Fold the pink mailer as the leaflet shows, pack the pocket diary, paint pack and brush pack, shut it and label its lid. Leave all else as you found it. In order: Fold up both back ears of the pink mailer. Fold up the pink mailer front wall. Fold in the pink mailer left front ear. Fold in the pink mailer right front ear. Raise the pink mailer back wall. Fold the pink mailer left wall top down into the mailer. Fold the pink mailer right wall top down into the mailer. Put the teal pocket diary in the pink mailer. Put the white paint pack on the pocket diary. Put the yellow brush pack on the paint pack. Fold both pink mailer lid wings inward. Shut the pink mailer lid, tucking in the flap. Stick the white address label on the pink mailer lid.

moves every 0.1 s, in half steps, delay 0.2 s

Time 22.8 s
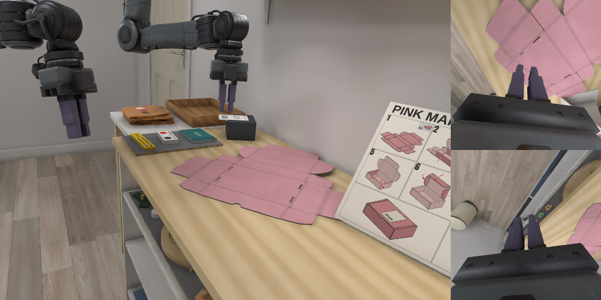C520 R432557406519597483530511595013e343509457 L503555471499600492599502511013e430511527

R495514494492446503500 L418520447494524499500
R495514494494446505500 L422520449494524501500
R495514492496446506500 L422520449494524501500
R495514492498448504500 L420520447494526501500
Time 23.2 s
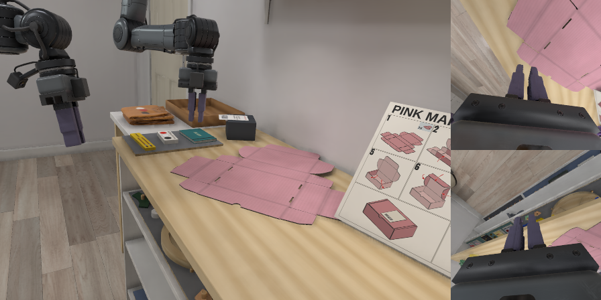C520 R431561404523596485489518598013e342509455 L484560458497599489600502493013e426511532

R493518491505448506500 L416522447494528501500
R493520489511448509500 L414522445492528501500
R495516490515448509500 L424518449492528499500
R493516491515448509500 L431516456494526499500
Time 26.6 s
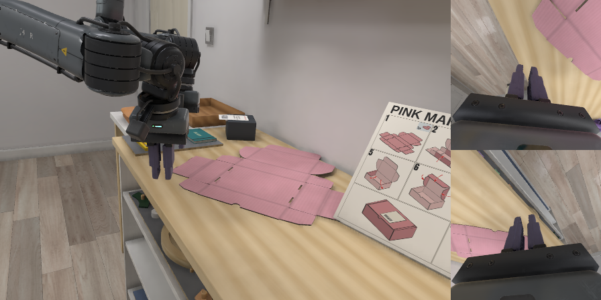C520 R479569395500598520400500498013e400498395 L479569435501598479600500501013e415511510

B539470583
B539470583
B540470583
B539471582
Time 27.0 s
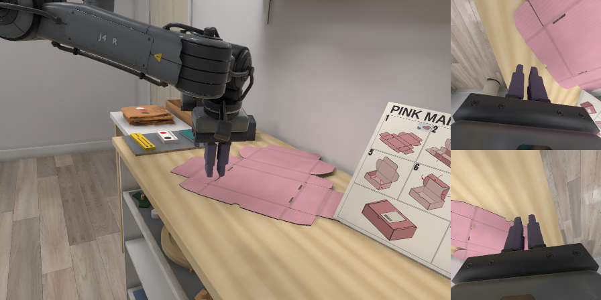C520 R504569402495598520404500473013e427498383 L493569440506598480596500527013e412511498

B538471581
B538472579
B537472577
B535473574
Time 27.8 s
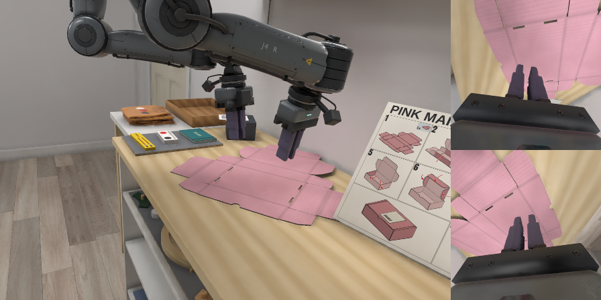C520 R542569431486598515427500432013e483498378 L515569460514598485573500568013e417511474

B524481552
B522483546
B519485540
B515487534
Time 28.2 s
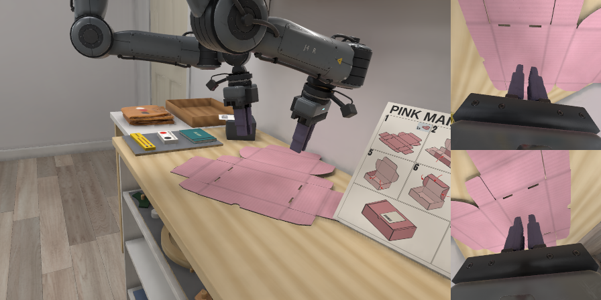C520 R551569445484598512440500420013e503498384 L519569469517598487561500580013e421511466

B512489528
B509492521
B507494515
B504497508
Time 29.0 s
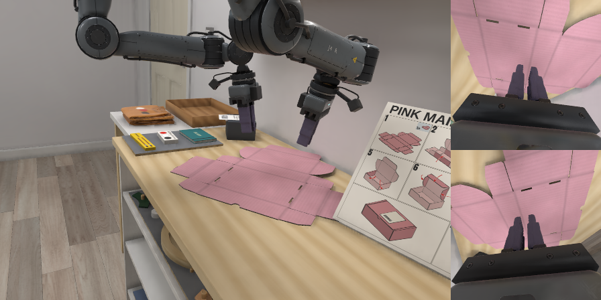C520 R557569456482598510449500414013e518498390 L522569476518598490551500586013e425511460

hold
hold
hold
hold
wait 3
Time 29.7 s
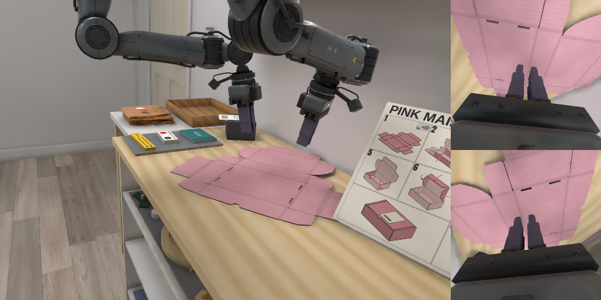C520 R557569456483598511449500414013e518498390 L522569476518598490551500586013e425511460

hold
hold
hold
hold
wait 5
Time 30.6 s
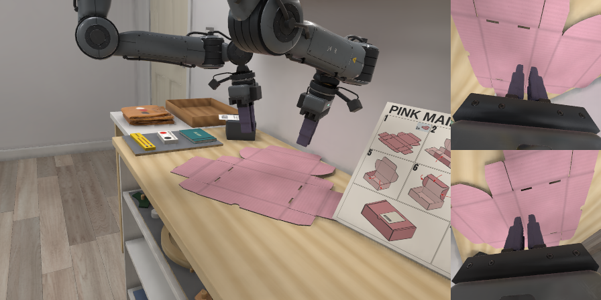C520 R557569456483598511449500414013e518498390 L522569476518598490551500586013e425511460

hold
hold
hold
hold
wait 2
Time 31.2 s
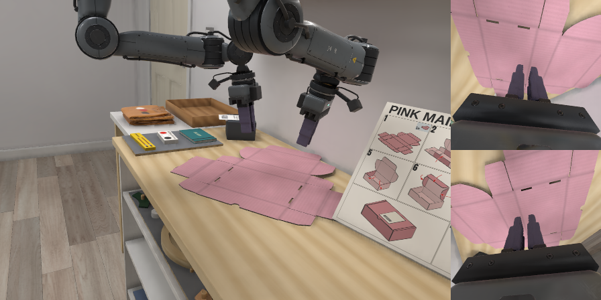C520 R557569456483598511449500414013e518498390 L522569476518598490551500586013e425511460

hold
hold
hold
hold
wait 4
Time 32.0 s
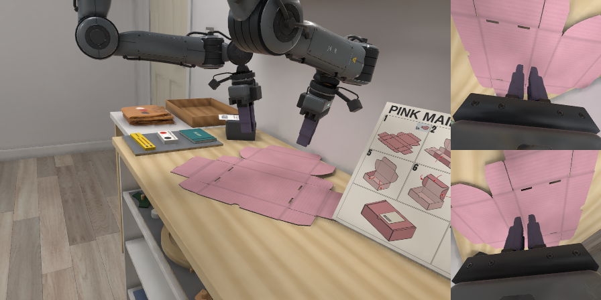C520 R557569456483598511449500414013e518498390 L522569476518598490551500586013e425511460

hold
hold
hold
hold
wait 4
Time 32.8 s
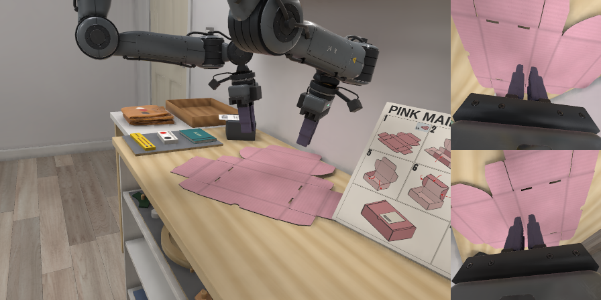C520 R557569456483598511449500414013e518498390 L522569476518598490551500586013e425511460

hold
hold
hold
hold
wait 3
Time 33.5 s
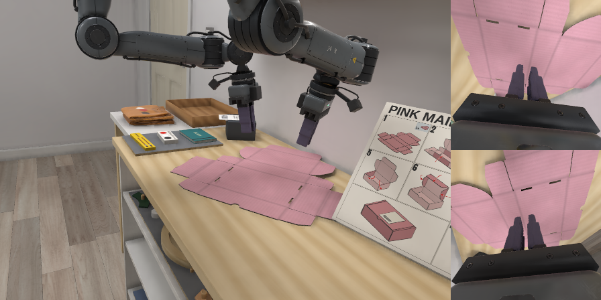C520 R557569456483598511449500414013e518498390 L522569476518598490551500586013e425511460

hold
hold
hold
hold
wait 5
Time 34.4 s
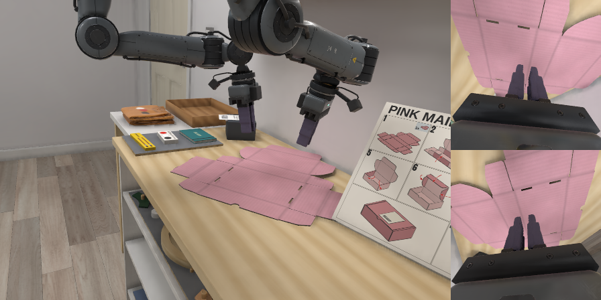C520 R557569456483598511449500414013e518498390 L522569476518598490551500586013e425511460

hold
hold
hold
hold
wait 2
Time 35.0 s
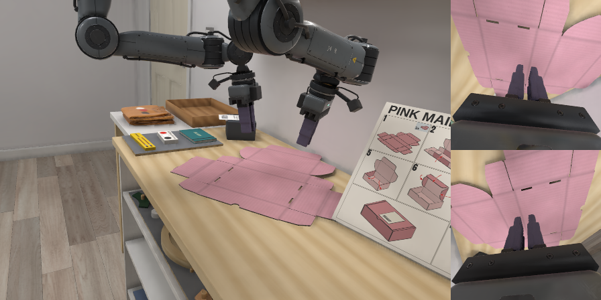C520 R557569456483598511449500414013e518498390 L522569476518598490551500586013e425511460

hold
hold
hold
hold
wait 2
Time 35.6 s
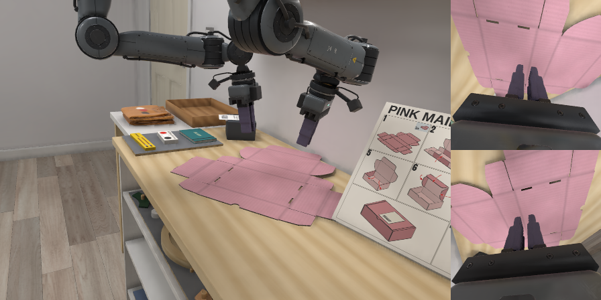C520 R557569456483598511449500414013e518498390 L522569476518598490551500586013e425511460

hold
hold
hold
hold
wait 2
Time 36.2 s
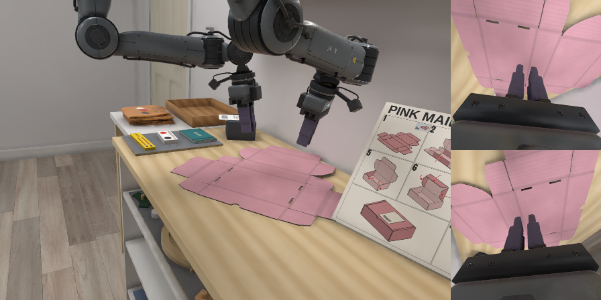C520 R557569456483598511449500414013e518498390 L522569476518598490551500586013e425511460

hold
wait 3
R496532506 L496532504
R491566509500498502500 L490566505500498500500
R487586509500496502500 L485584507500496500500
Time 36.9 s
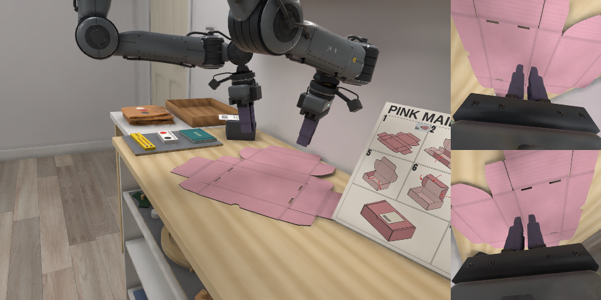C520 R557569456483598511449500414013e518498390 L522569476518598490551500586013e425511460

R489588511 L487586507500496500500
R493580507 L492578505
R498566504 L494564503
R500550500 L498548502
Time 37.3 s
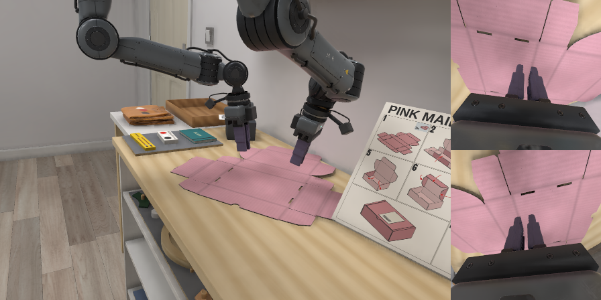C520 R554586458481598510451499413013e521496390 L520586477518598490549500587013e424512466

R500536500 L500536500
R500524500 L500522500
R500512502 L500512500
R500508500 L498508500
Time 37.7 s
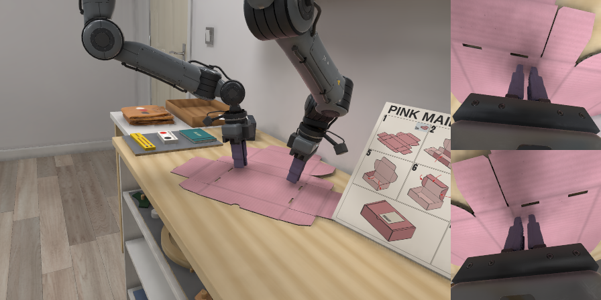C520 R554598458481598510451499413013e524491397 L519598478518598490549500587013e426512469

R500508498 L496508500
R498506498 L496506500
R496506498500498500500 L496506498
L494506497
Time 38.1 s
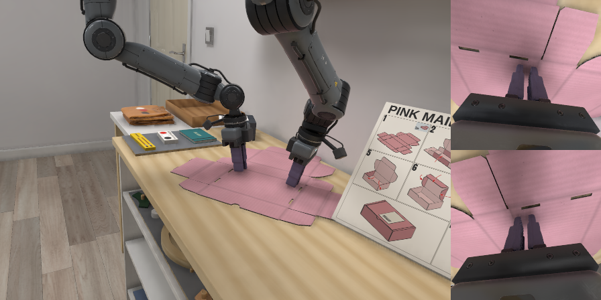C520 R554600459482598510451500413013e524489399 L519600478518598490549500587013e426512469

R494504497 L494504499
R488504501500502500500 L486504503
R477504506 L477504508
R465504511500502500500 L467504515500502502500
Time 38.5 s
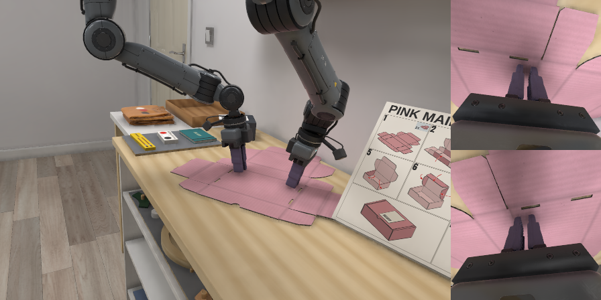C520 R554600458482598510452500412013e524489399 L519600478519598490549500587013e426512469

R459504513500502502500 L464504519
R461504513500502502500 L464504519500504500500
R463504513500504502500 L466504519
R465504513 L466504517500502502500
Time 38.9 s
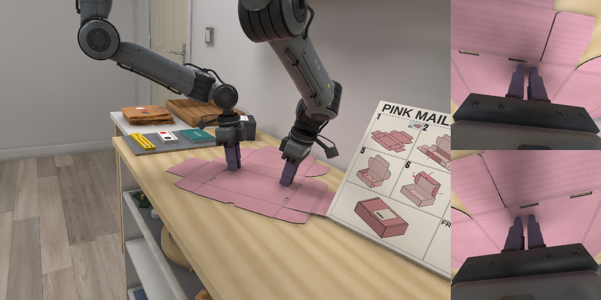C520 R549600460482598510450500413012e520493397 L514600480518598489550500587013e422512469

R467506511 L471504516
R479504506 L483504509
hold
hold
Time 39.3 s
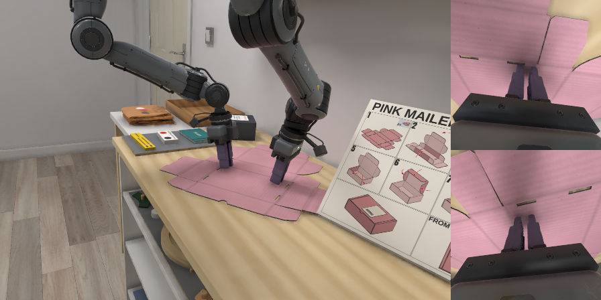C520 R543600463483598510449500414013e517496396 L508600484518598489551500586013e418512469

hold
R494498499 L492506497
R494492499500500500487 L490508497
R498478498 L490510497
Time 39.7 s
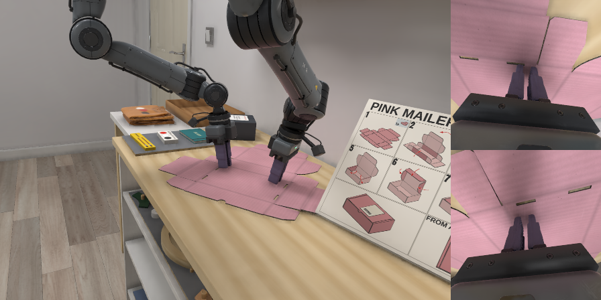C520 R542600463482598510449500414013e516496396 L507600484518598489551500586013e417512469

R503468492500502500500 L490510497
R510476479503506492500 L490510497500500502500
R517488463504512482500
R523498446504518474500
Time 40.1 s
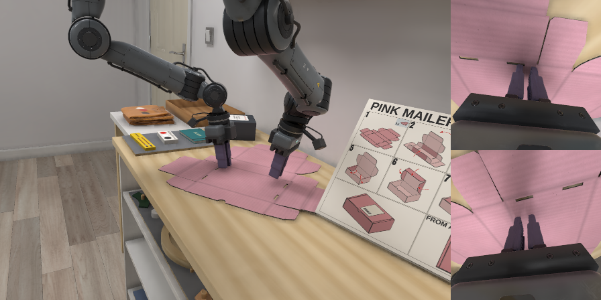C520 R543595463484598511448501415010e515499392 L507600484519598489551499586013e417512469

R532502436507522470500
R534504433507522468500
R534504433507522466500e491510397
R532504436507522466500e496500407
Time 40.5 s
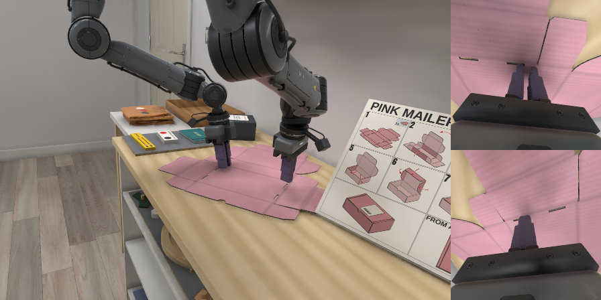C520 R549594450506599515438515423000e510506372 L507600484519598490551499586013e416512469

R529506438507520468500
R530506448506514478500
R528510456503508488500
R523512466
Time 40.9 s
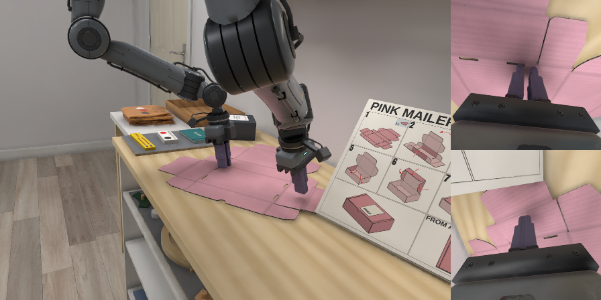C520 R557595437531593517433534435000e510506352 L507600484519598490551499586013e416512469

R516512473
R514508481
R511504485
R511502485 L488510501
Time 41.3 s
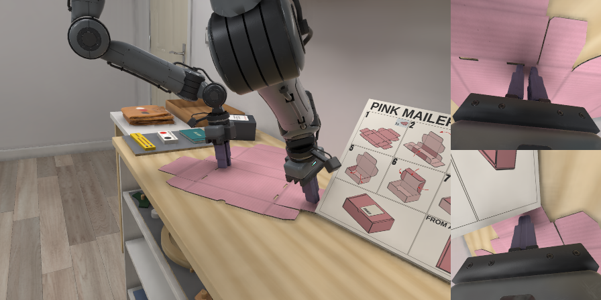C520 R562597430535592517432537437000e511505346 L507600484519598490551499586013e416512469

R511500485 L486510505
R511502485 L481510510
R518504479 L479510514
R524502474 L479510516
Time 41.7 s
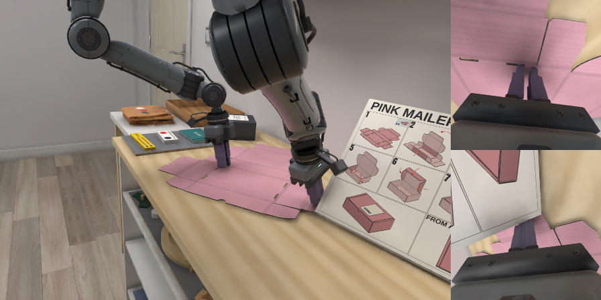C520 R564597428534592518433537436000e512504345 L506600484519598489552499586013e416512469

R529502468 L481510516
R527502470 L481510514
R520502476498502498513 L483510513
R505498490
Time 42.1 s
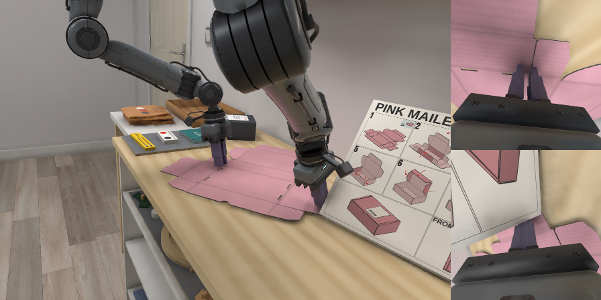C520 R566597426534592518433537436000e512504344 L504600487519598489551500586013e415512469

R487494509496500500500
R467494537495494508500 L492510503
R452494564496486518500
R449494578494480526500
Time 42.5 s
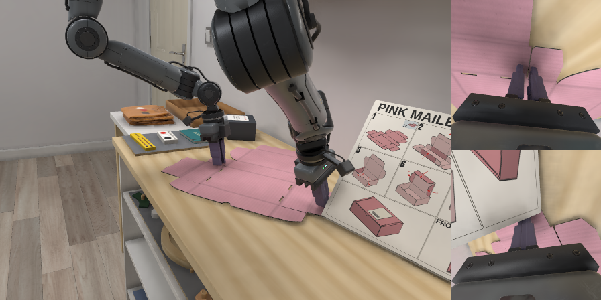C520 R565596426533593517433536435003e513504344 L503600488519598489551500586013e414512469

R449494586491476529500
R446494594491474531500
R446494592493474534500
R449494586493476532500
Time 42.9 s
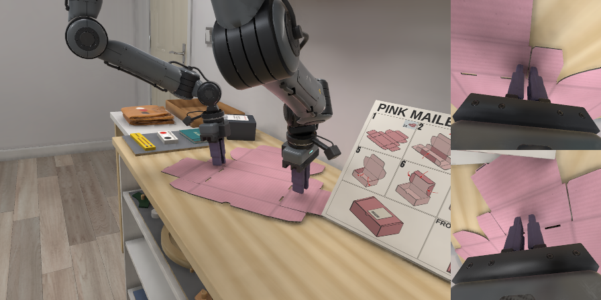C520 R555595444512598516438520424013e512506359 L503600488519598489551500586013e414512470

R453494576494478528500
R461494563494482522500
R468496547496486518500
R480498524
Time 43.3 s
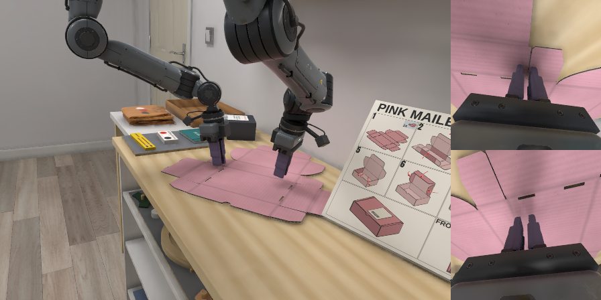C520 R544594462488599512450504413013e516501385 L503600488519598489551500586013e414512469

R493500507
hold
R498500500500500500500
R498500500
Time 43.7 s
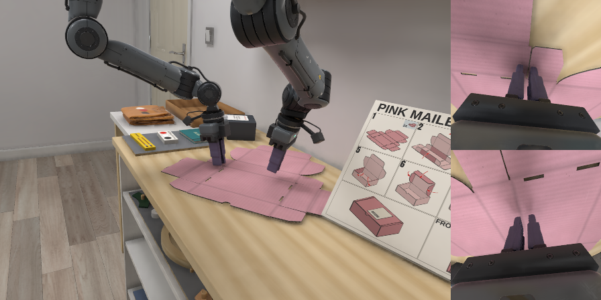C520 R541593467482598510454500411013e518495396 L503600488519598489551500586013e414512469

hold
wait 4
R505502486501504494487 L494504501
R515502469501508486500 L498496500500500502517
R518504455502512482500 L502480496e501500486
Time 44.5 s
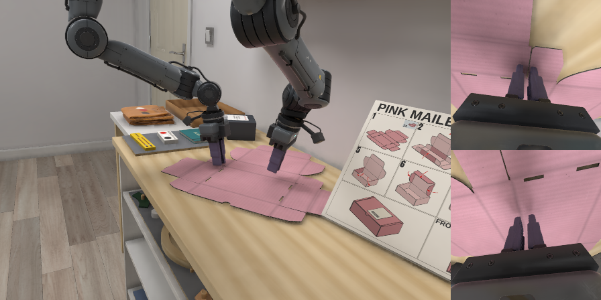C520 R541593467482598510454500411013e518495396 L503600488519598489551500586013e414512470

R522502454502514480500 L512464495
R524500452502514478500 L535470489500500498500
R524500452504516478500e483522420 L557484485498498496500
R524502452504516478500e486516425 L580492479498496496500
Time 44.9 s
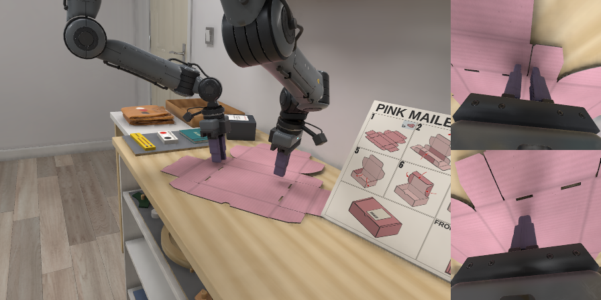C520 R545594458495599511447507415000e515502381 L503596488518598489551500586027e415512467

R524502450502514478500 L591498472496496496500
R526500452502514478500 L599498472497494494500
R526500452504514478500 L601498472499494494500
R524502452504514478500 L597498472499496494500
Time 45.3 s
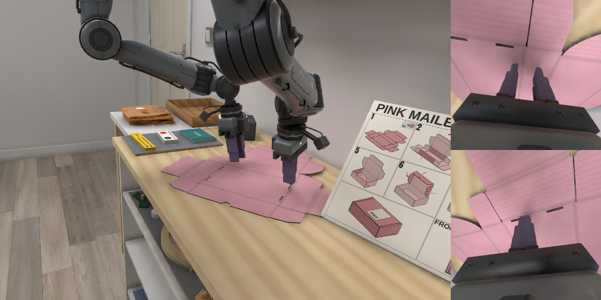C520 R550594447513598513440518422000e512506365 L519594483521597488550500587030e426512468

R524502452502516478500 L589498473497496494500
R522502460502514480500 L574502478
R519504465502512482500 L557510485498498496500
R519506469501508488500 L535520491
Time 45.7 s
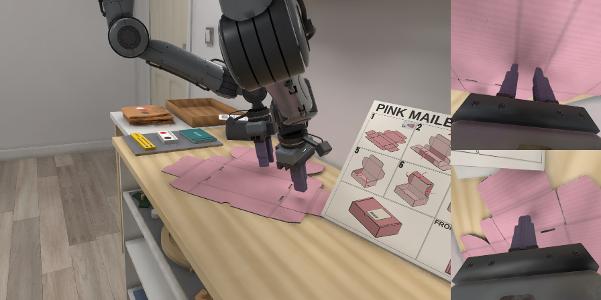C520 R556594437531594512436530430000e514504352 L540594477526596486546500589030e443510470

R518508471 L512526497
R518510475 L502520498
R516510479 L498514498
R513508485 L496512500
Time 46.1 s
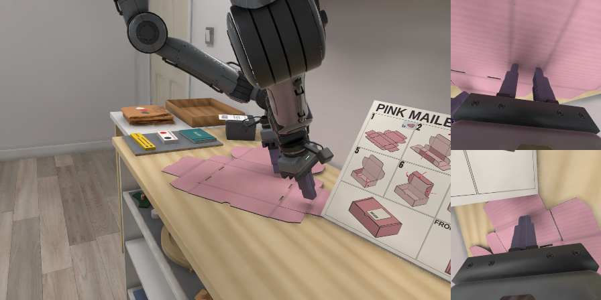C520 R560595430540591511434536434000e517503346 L549598475527595486545500589030e453507472

R511508489 L492514499
R511504487 L486518499
R509502485 L480522500
R505502486 L476526502
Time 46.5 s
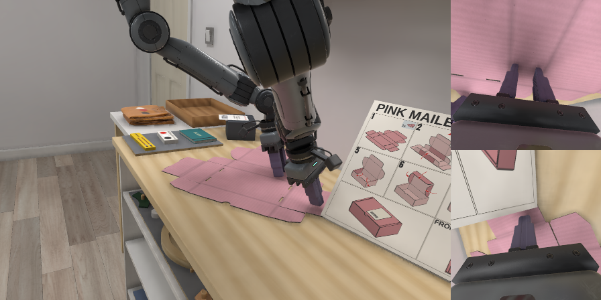C520 R564597426540591511434536434000e517502345 L549600475528595486545500589030e454506472

R499502488 L473530506
R501502484
R504504478 L471530506
R504504472
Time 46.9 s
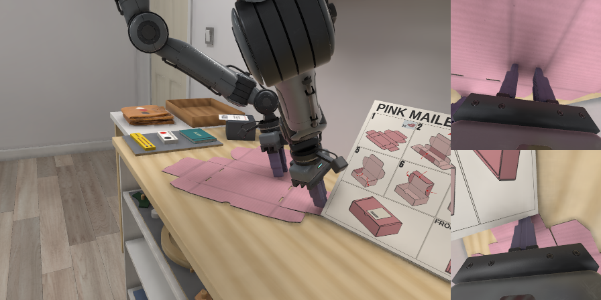C520 R565596424540591512435537434000e517501343 L549600475530594485545500589030e452507472

R507504466
R507504462
R510506459
R510506455
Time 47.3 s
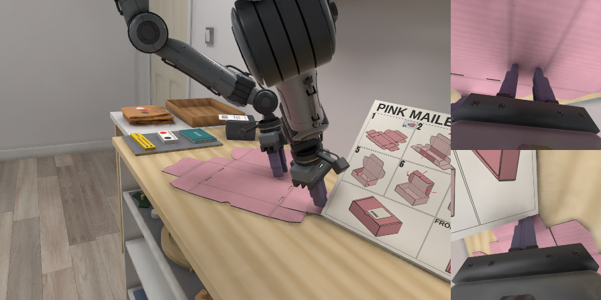C520 R565596424539591514435538434000e517501342 L549600475530594485546500589030e452507472

R512506453
hold
hold
hold
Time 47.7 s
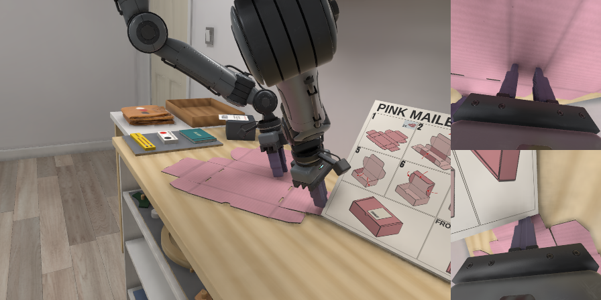C520 R565596423538591515436538434000e517501341 L548600474530594484546500589030e452507472

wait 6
R509504469
R506502478 L475530510
R501502488 L479524508
R498502496 L484518505
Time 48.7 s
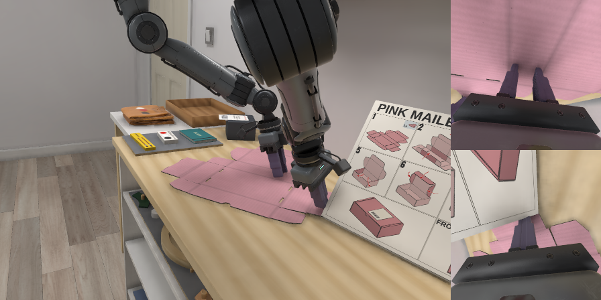C520 R565596423539591515436538434000e517501341 L548600474530594484546500589030e452507472

R496502504 L490512503
R495504510 L494504499
R495506514504500504500 L496496498
R497506512509500507500 L498486496500498502510
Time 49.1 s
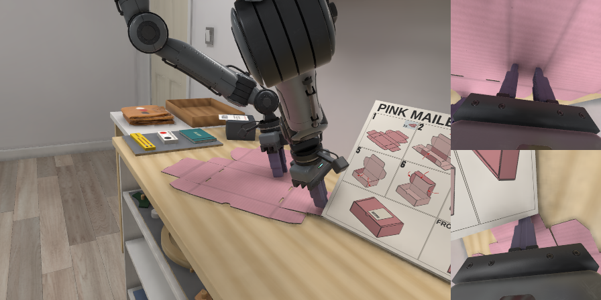C520 R565596424540591511435537434000e517501343 L548600474528595485546500589030e453507472

R499508506509500509500 L499476488
R500508504509498509500 L500468476498500498500
L498476448491504491500
R498502500502500502500 L495490419483506489500
